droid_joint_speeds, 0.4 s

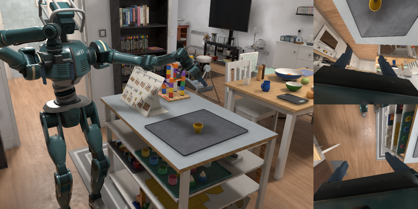R joints 130 39 -106 93 -59 98 -128, 442 -188 431, 0 0 -100, 0 100 0, 110. L joints 78 41 -47 53 24 -92 58, 633 548 330, 28 58 -76, -90 44 1, 78. Torso joints 473. Base. Camera 1617 -551 779, -73 57 -38, 61 79 1

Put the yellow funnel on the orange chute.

[0.00, 0.00, 0.00, 0.00, 0.00, 0.00, 0.00, 0.00, -0.50, 0.03, 0.05, 0.09, -0.04, 0.33, 0.27, 0.29, 0.000, 0.001, 0.000, 0.000]
